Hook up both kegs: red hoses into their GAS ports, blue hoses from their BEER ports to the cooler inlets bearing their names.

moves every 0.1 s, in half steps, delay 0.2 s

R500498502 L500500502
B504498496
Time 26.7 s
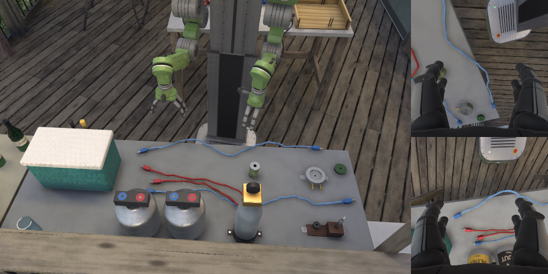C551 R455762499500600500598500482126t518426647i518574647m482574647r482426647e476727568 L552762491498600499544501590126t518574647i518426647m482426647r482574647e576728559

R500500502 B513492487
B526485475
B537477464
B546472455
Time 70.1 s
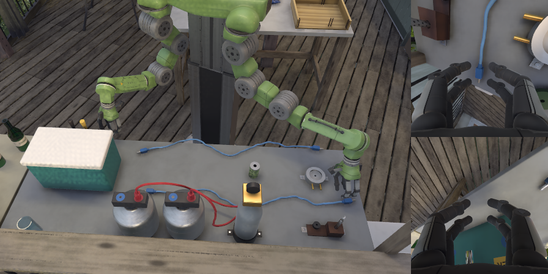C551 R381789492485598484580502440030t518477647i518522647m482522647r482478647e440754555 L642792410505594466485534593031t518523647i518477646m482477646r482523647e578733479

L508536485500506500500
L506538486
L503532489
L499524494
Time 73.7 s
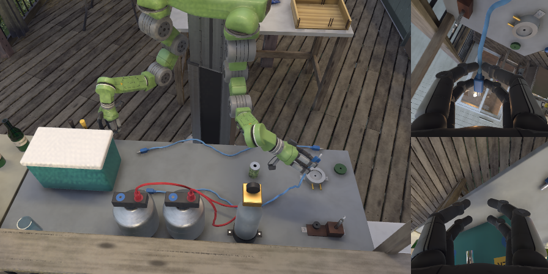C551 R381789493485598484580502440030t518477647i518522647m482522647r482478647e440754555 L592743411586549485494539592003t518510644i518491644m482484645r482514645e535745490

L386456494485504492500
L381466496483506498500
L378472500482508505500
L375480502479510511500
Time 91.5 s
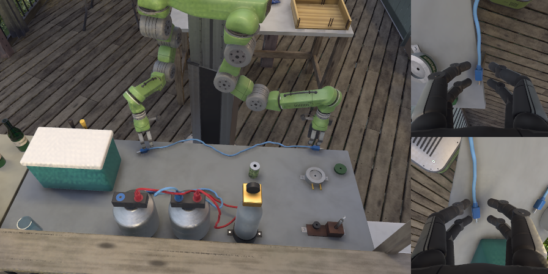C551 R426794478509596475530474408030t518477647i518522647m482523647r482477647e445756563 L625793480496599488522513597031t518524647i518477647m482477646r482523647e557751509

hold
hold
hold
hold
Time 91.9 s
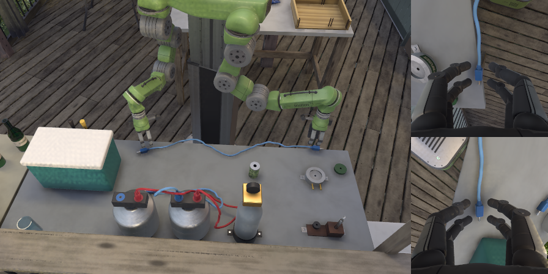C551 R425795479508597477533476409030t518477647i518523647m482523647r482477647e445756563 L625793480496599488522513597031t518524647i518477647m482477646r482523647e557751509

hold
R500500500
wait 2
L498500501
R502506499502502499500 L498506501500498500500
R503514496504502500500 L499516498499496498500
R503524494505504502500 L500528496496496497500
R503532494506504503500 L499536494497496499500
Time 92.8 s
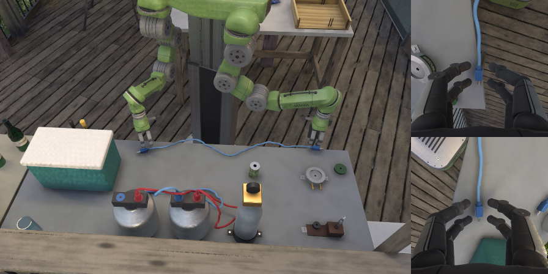C551 R426795479508597478532476408030t518477647i518523647m482523647r482477647e445756562 L625794480496599488521513597031t518524647i518477647m482477646r482523647e557752509

R503534494 L499536494
R502530495 L497534495
R501522497 L499524498
R499514498t500503500i500497500m500497500r500503500 L498514501t500496500i500503500m500502500r500497500
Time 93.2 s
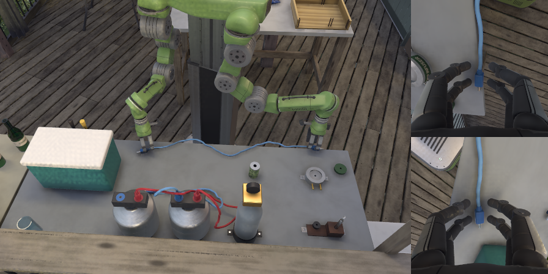C551 R427801477506598482530481407030t518477647i518523647m482523647r482477647e444757561 L626801479497599486518514597031t518524647i518477647m482477646r482523647e556755509

R498508501t500504499i500495499m500495499r500505499 L498506501499500498500t500494500i500505500m500505500r500495500
R499506503t500512496i500483494m500483494r500517494 L498502501t500494500r500495500
R499508503t500521491i500471486m500471486r500529486 L498502501t500494500i500505500m500505500r500495500
R500508500t500528486i500462477m500461477r500539477 L498502501i500505500m500505500r500495500
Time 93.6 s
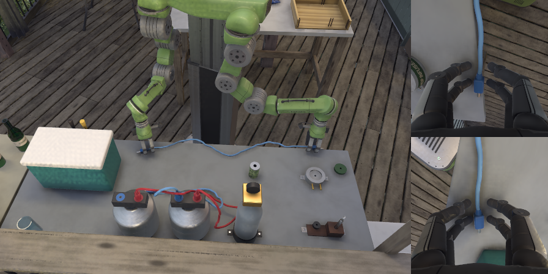C551 R427804476506598482531481407026t518479646i518521646m482521646r482479646e444758560 L626805478497599486519514597026t518520647i518479647m482479646r482521647e555757509

Rt500523487i500469480m500460476r500539476 Lt500499500i500501500m500501500r500499500
Ri500469480 Lt500494498i500508497m500509497r500491497
Rt500523488m500460476r500538477 L498500501t500488494i500516492m500518492r500482492
Lt500480489i500528485m500530484r500470484
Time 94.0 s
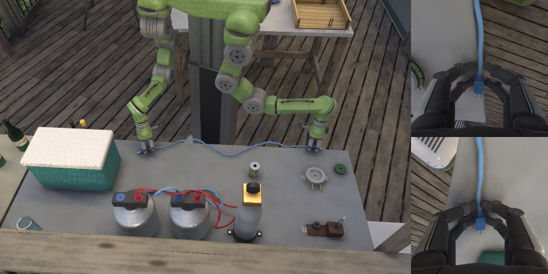C551 R427806476506598481530481407003t518489643i518508642m482516644r482486644e444758561 L626806478497599486519514597015t518515647i518484647m482483647r482517647e555757509

Rt500523487i500468479 Lt500473484i500536476m500542473r500458473
Rr500539476 Lt500473484i500536476m500542473r500458472
Rm500459475
Lr500459473
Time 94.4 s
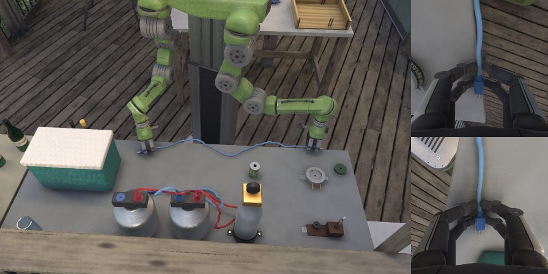C551 R427805476505598481530481407003t518490643i518508643m482516644r482486644e444759561 L625806478497599486519514597004t518510644i518489643m482485645r482515645e555757509

Rt500523486
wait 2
L498492501501498497500
L496482500503498494500
L493462499509496486500
L489440497515492477500
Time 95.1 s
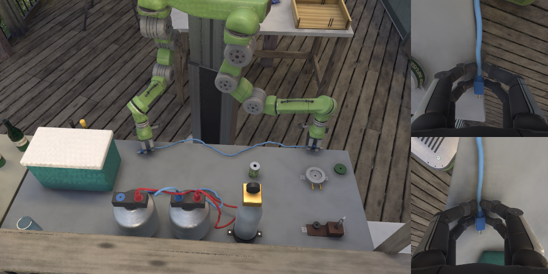C551 R427805476505598481530481407003t518489643i518508643m482516645r482486644e444758561 L625805478499599487518513597004t518509644i518489644m482485645r482515645e554757509

L480418492521488462500
L472400490524486451500
L465390484524484447500
Re500498500 L461388477522482443500e460506505
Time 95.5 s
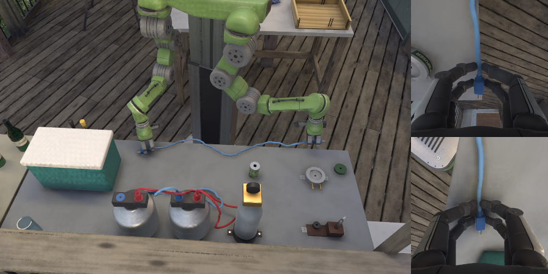C551 R427805476505598481530481407003t518489643i518508643m482516645r482486644e444759561 L623791477521598500513498599004t518509644i518489644m482485645r482515645e547757509

L456390471518482443500
L451392467514484445500
L448390464507488449500
L444394461502490452500
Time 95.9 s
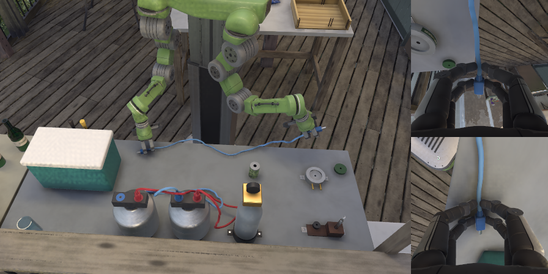C551 R427805476505598481530481407003t518490643i518508643m482516645r482486644e444758561 L615767473557580518495481598004t518509644i518489644m482485645r482515645e537757511

L440396459498492456500
L439398457493496461500
L439398455490498467500
L436400454485502472500
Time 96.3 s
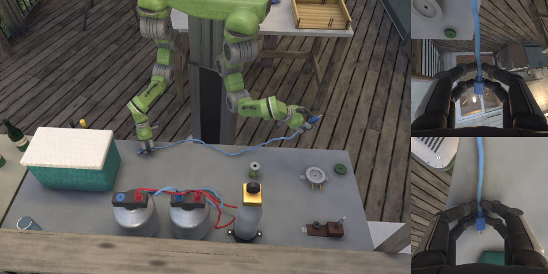C551 R427805476505598481530481407003t518490643i518508643m482516645r482486644e444758561 L604743464579556523483485597004t518509644i518489644m482485645r482515645e535756508

L433402454483504475500
L433406454480506479500
L430408451477510485500
L427408450476512488500
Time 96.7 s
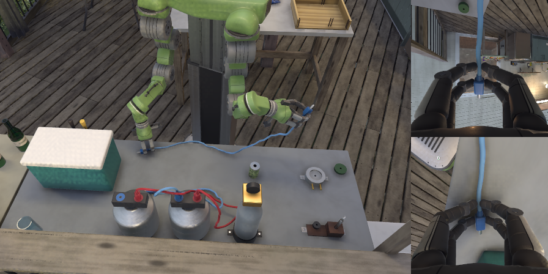C551 R427805476505598481530481407003t518490643i518508643m482516645r482486644e444758561 L590722454590541516483500599004t518509644i518489644m482485645r482515645e533752499

L422410450474514493500
L420414449471516497500
L419418448469518500500
L416424447469520505500
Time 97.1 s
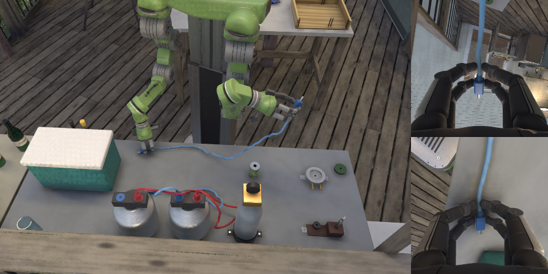C551 R427805476505598481530481407003t518490643i518508643m482516645r482486644e444758561 L575703443593537500492520598004t518509644i518489644m482485645r482515645e527745487

L411432445468522508500
L405440443465524511500
L400454442465526516500
L397468441465526520500
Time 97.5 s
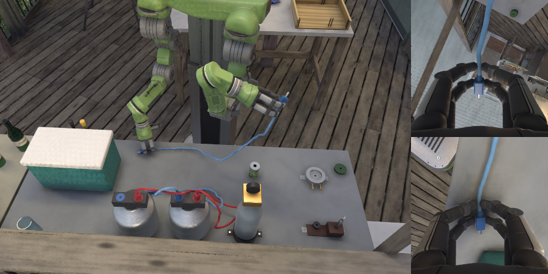C551 R427805476505598481530481407003t518490643i518508643m482516645r482486644e444758561 L556688431590538478504542591004t518509644i518489644m482485645r482515645e515734477

L394482440465526523500
L393494441464528526500
L390506444464528530500
L387514448464528535500
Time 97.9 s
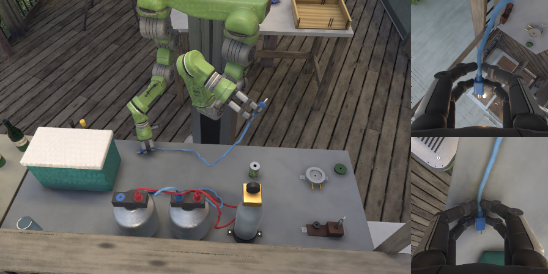C551 R427805476505598481530481407003t518490643i518508643m482516645r482486644e444758561 L534682418578542453511565575004t518509644i518489644m482485645r482515645e504727473

L387524455465528536500
L386530462464528539500
L386534471466528543500
L382540478466528547500
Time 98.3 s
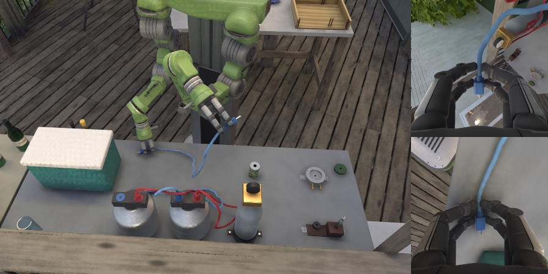C551 R427805476506598481530481407003t518490643i518508643m482516645r482486644e444758561 L510686407556542429504584553004t518509644i518489644m482485645r482515645e497728476

L383544484468526551500
L384548490469526554500
L386550494470524556500
L386552494472522559500
